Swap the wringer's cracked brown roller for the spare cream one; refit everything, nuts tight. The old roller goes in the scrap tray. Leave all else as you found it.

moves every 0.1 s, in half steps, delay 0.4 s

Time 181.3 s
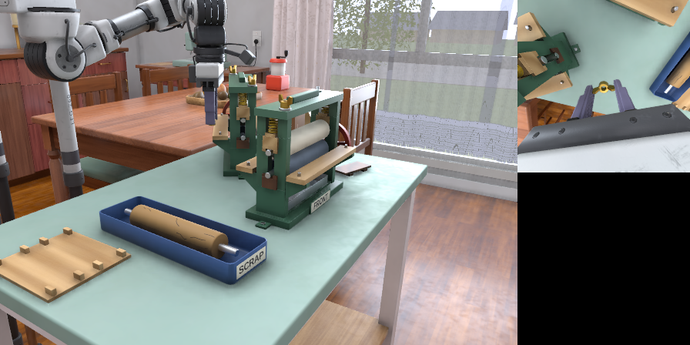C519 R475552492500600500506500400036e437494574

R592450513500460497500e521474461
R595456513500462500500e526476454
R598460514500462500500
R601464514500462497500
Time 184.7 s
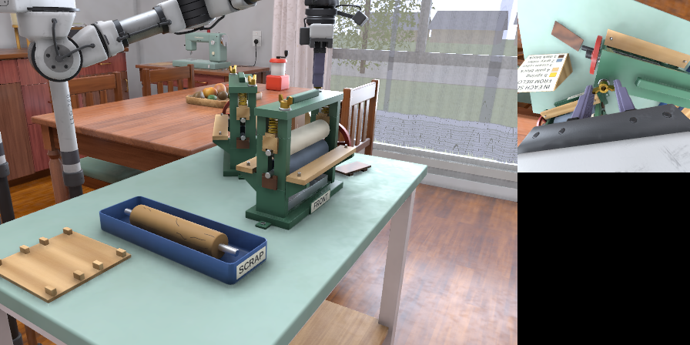C519 R531536501500600500473500404036e456495549

R500496497502506499500
hold
hold
R500500500500500500500
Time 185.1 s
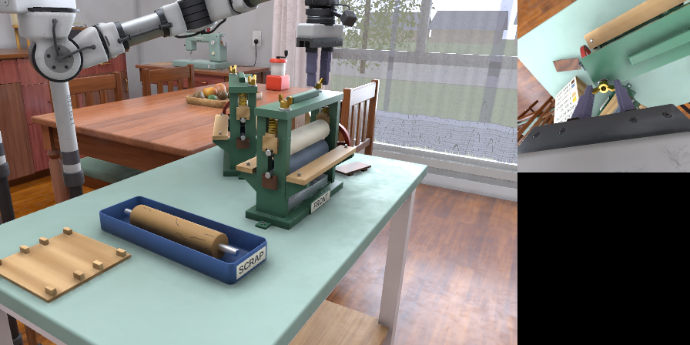C519 R531536502500600500430500429036e457497549

hold
hold
hold
R500500500500500500515
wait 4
R500500500
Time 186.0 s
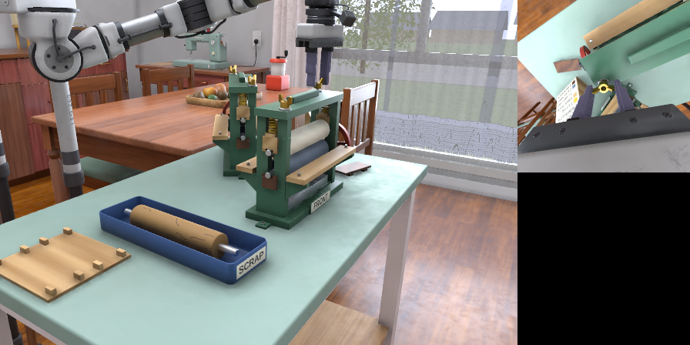C519 R531536502500600500429500429036e457497549

R495498503
R482490515
R470486516
R468492496
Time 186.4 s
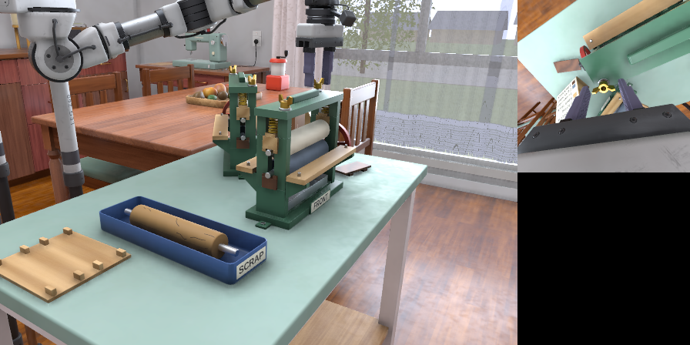C519 R531536502500600500429500429051e457497549

R481498477
R512502472
R531500471501502502500
R529502462500504500500e521496453
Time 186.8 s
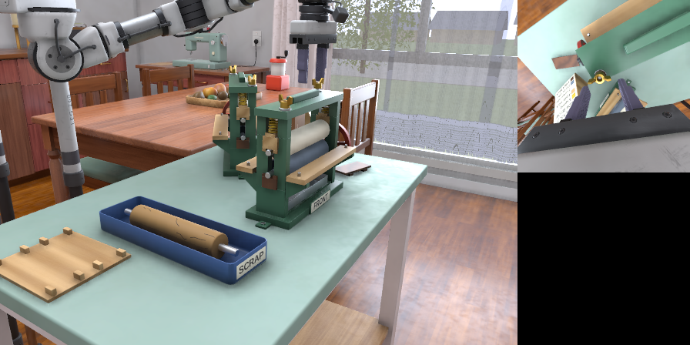C519 R526534503500600500429500429051e454496553

R510502456
R486500463500504500500
R467500481
R455500505500502500500
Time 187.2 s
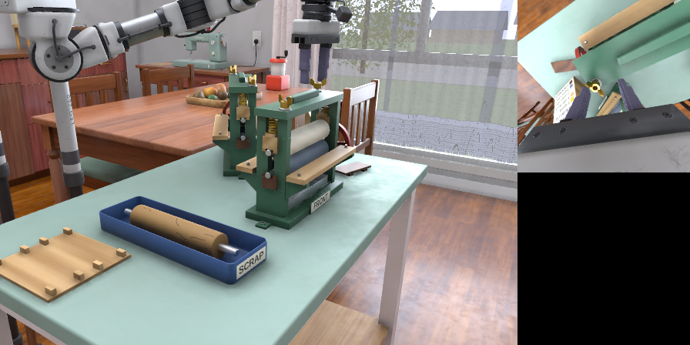C519 R529534498499600500429500430051e457496549

R458500527500502500500
R472498544500504500500e475494545
R494500546
R520500535500502500500
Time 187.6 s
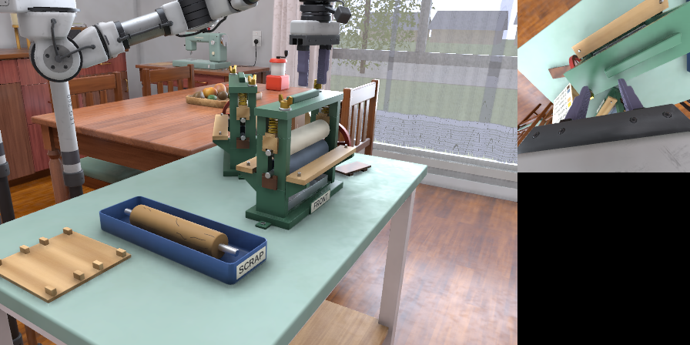C519 R524535492500600500427500432051e457496548

R538502515500502500500
R542502490500502500500
R535502470500502500500
R522500455500504500500
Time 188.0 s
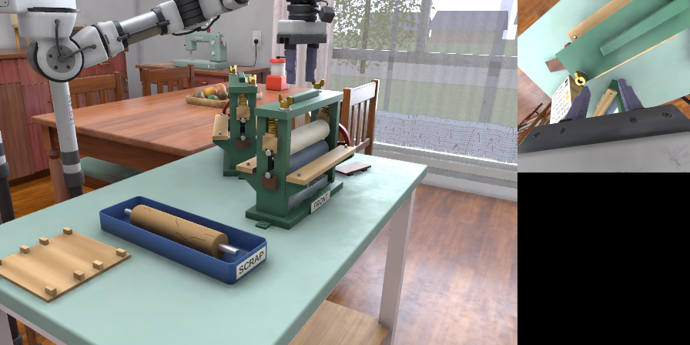C519 R522534500500600500426500433051e453496554

R500500456500504500500
R476500470e495494503
R461500491499504498500e485492528
R457500516e478492542
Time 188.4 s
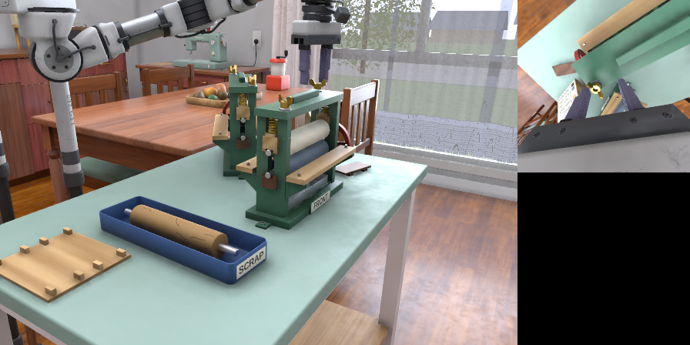C519 R529535496500600500424500435051e458497546

R464500535500502500500
R482500547501502502500
R504500544
R527502528500502500500
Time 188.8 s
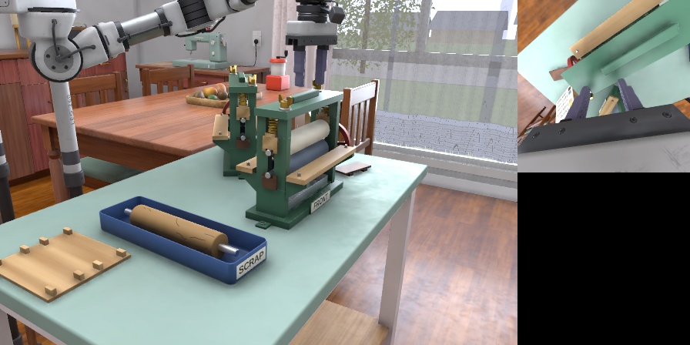C519 R523535493501600500423500437051e456495550

R539502507500504500500
R541502481
R532500462500502500500
R513500452500502500500e517496461
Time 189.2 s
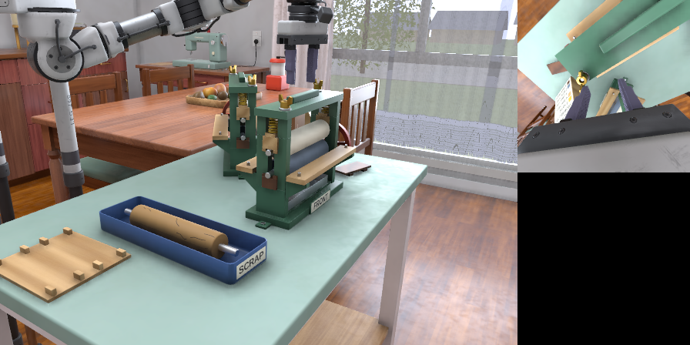C519 R523535501500600500422500438051e454496555

R491500460500504500500e505490482
R469500478e492494513
R458500500500504500500
R460500526
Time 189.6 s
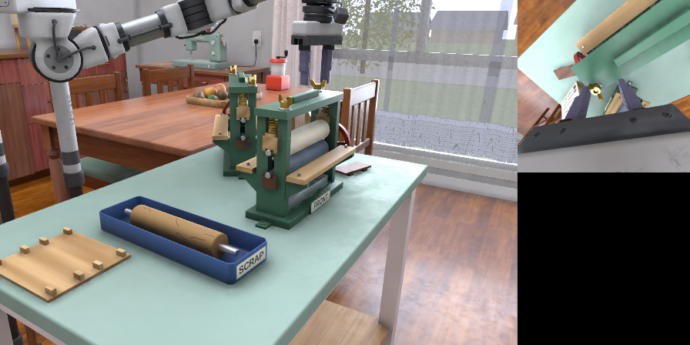C519 R529535495499600500420500439051e458497546

R471500542500502500500
R490500549500502500500
R513500540
R533502516500502500500
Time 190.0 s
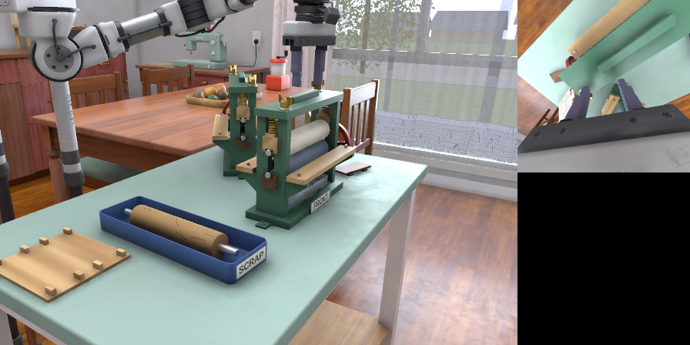C519 R522535494500600500419500442051e456496551

R538502505500502500500
R526502509500502500500e507496485
R516502516500502500500
R516502508500506500500
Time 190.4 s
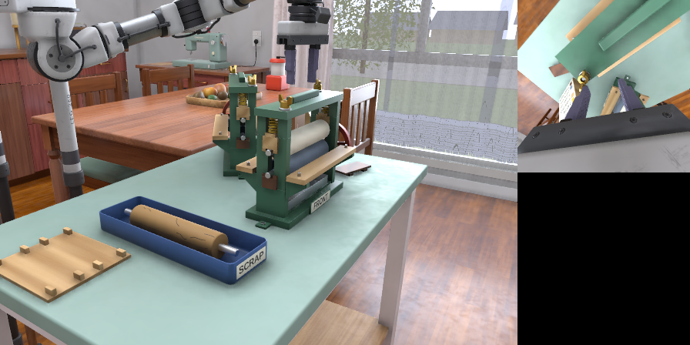C519 R523535502500600500418500443051e454497555

R519508496500510500500
R518512487500512500500
R512512486500510500500
hold
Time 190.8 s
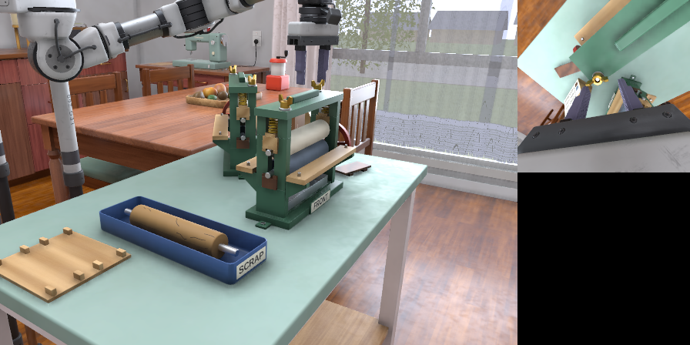C519 R528536504500600500417500445051e455497552

hold
R500500500
hold
R500500500500500500460
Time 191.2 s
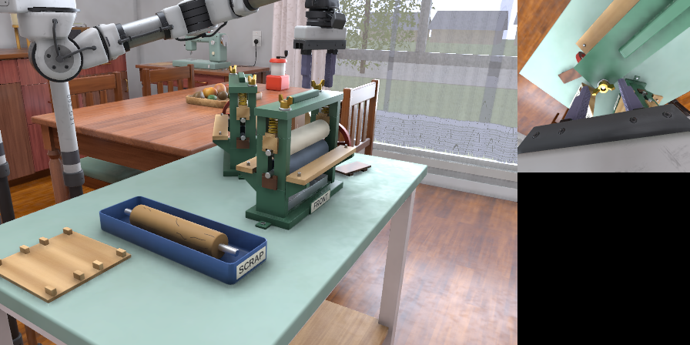C519 R531538501499600500413500451051e457499549

R500500500500502500460
R500500500500500500460
hold
R500500500500500500460
R500500500500500500490
R500500500500514500490
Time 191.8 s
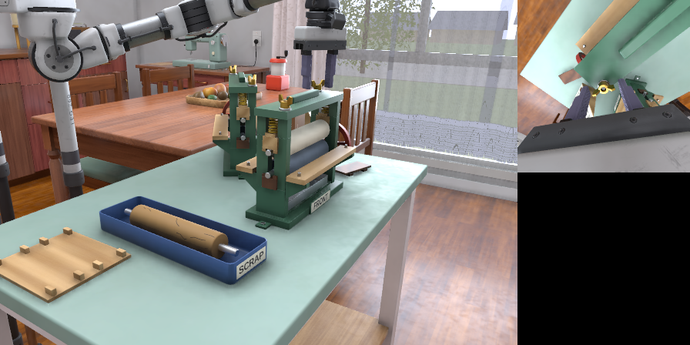C519 R531538501500600500413500451046e458499549

R500500500500544500490
R500500500500572500490e500502500
R500500500500582500500
R500500500500584500500
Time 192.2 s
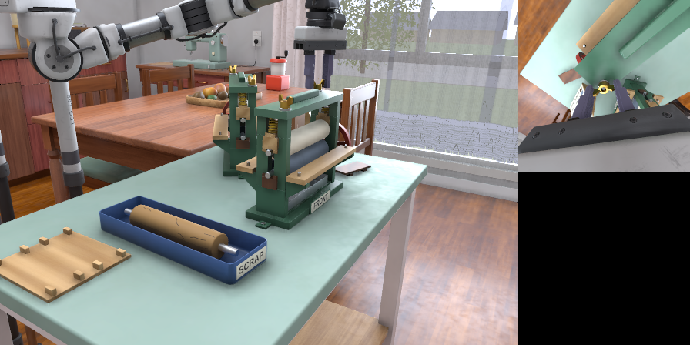C519 R531538501500600500411500454035e458499549

R500500500500584500500e500502500
R500500500500584500500
R500500500499584498500
R500500500499576498500
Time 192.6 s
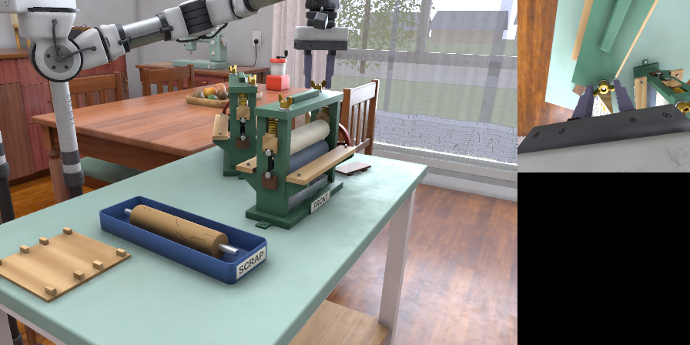C519 R531538501500600500400500508035e458500549

R500500500499554498500e500500503
R500500500499536498500
R500500500499530498500
R500500500499528498500
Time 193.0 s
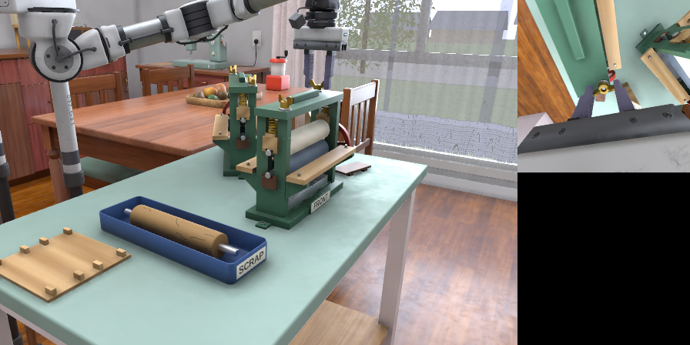C519 R531538501500600500418500557035e458501549

R500500500499528498500
R500500500500496500500
hold
hold
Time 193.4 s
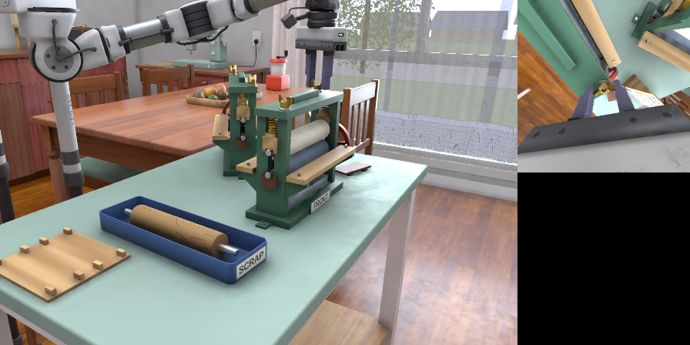C519 R531538501500600500439500579035e458502549

hold
hold
R500500500500508500500
R500500500500518500500
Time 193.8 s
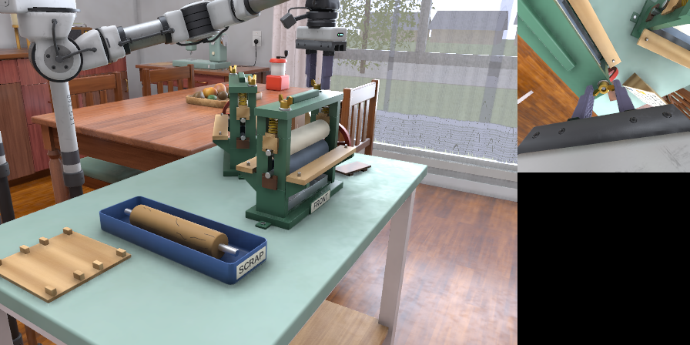C519 R531538501500600500438500578035e459502549

R500500500500522500500
R500500500500522500500
R500500500500516500500
hold
hold
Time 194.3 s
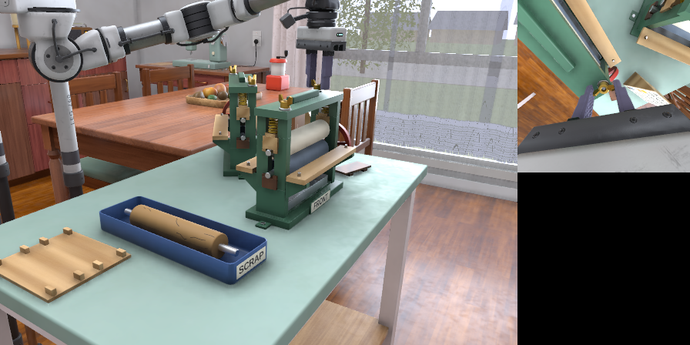C519 R531538501500600500444499583035e459502549

R500500500500516500500e497496502
R500500500500528500500
R500500500500522500500
hold
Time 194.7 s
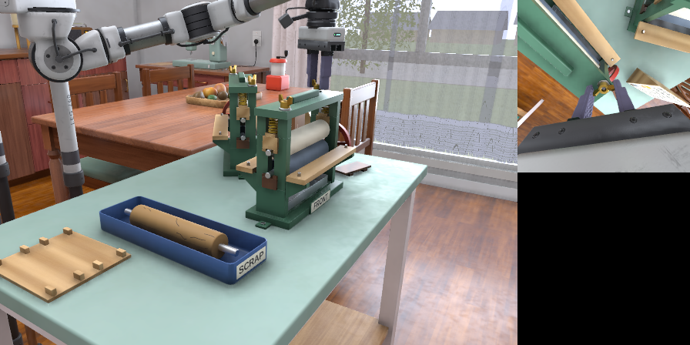C519 R531538501500600500451500587035e459503549

hold
R500500500500504500529
hold
hold
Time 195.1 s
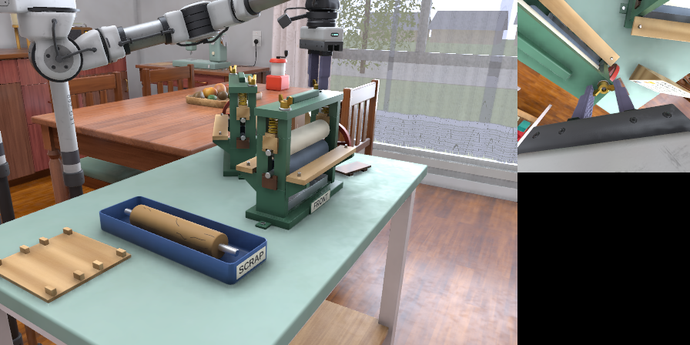C519 R531538501500600500462500592035e459502549

hold
hold
hold
R500498500
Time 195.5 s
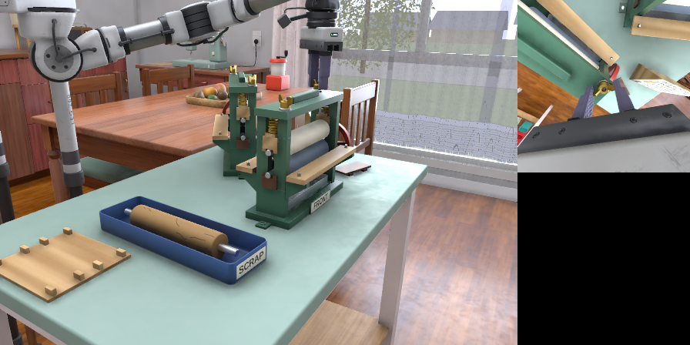C519 R531538501500600500463500593045e459502549

R500486500
R497470500
R488448501
R477430502e486458500
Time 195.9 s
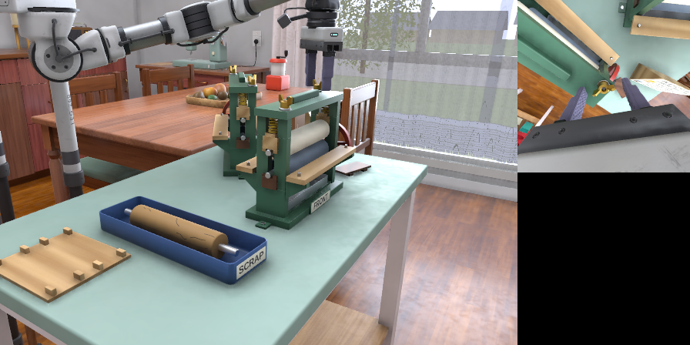C519 R531538501500600500464500593064e459502549

R459420504
R445424505
R452446505
R467470501
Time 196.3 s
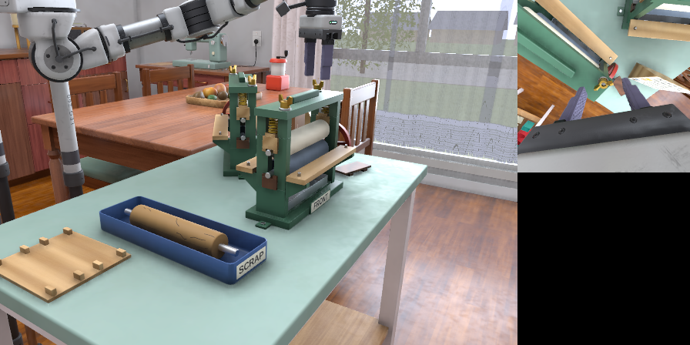C519 R530530501500600500464500593064e458500548

R484488502
hold
hold
hold
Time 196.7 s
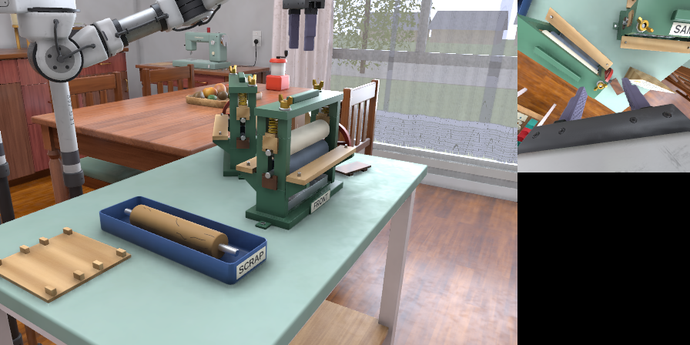C519 R519516502500600500463500593064e453492552

hold
hold
hold
hold
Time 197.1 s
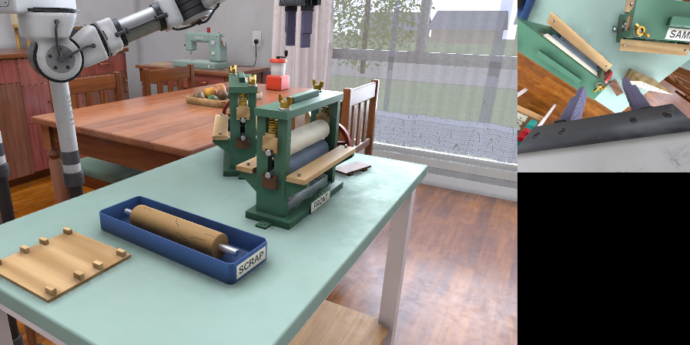C519 R519515502500600500463500593064e453491552

hold
hold
hold
hold
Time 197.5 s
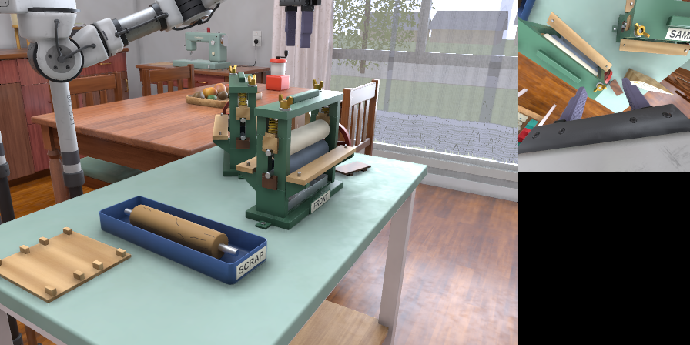C519 R519515502500600500463500593064e453491552

done
